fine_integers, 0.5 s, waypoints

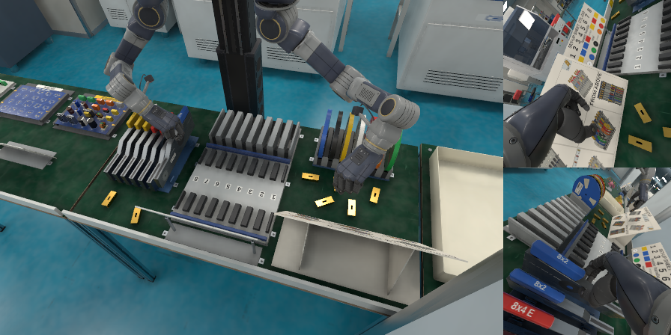R 329 -105 938, 0 0 -100, 1 100 0, 13, tips 15 32 124, 24 59 125, 6 60 125, -9 40 59, -21 40 53. L 439 503 1004, 12 12 -99, -71 70 0, 17, tips 15 -24 124, 15 -69 125, 6 -43 74, -10 -40 66, -22 -39 60. Base. Camera 927 424 1716, -55 -23 -80, -29 95 -7
32915,-10455,93844,97,31405,-5,1262,1520,3188,12415,2444,5920,12523,628,5979,12504,-940,4026,5859,-2110,3982,5298,43912,50269,100359,-11499,27517,1005,1746,1498,-2386,12437,1527,-6917,12523,635,-4347,7395,-973,-4017,6618,-2161,-3946,5990,0,0,0

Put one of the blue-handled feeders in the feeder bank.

34768,-808,96580,78,31405,-14,0,1741,5485,11588,2183,4663,12038,554,4881,11982,-1039,4176,5678,-2121,4122,5150,43899,50306,100297,-11502,27517,997,1783,1476,-2357,12441,1503,-6947,12525,625,-4332,7316,-976,-4016,6624,-2127,-3975,5911,-19,17,1
